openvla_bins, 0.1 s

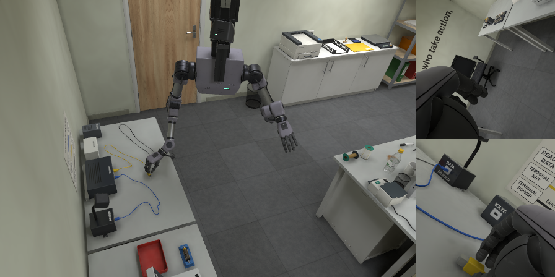R -399 226 2021, -35 86 37, -68 4 -74, 14, tips 15 32 124, 22 62 125, 5 61 125, -11 40 66, -27 37 60. L 454 36 1708, 35 79 50, 2 -54 84, 96, tips 15 12 123, 26 -105 124, 5 -106 125, -16 -106 122, -40 -102 103. Base. Camera 1535, 6 -76 -65

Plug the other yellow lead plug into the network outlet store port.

128 129 128 128 128 128 39 128 128 128 128 128 128 128 128 128 128 128 128 128 128 128 128 128 128 128 128 128 255 128 128 128 128 128 128 128 128 128 128 128 128 128 128 128 128 128 128
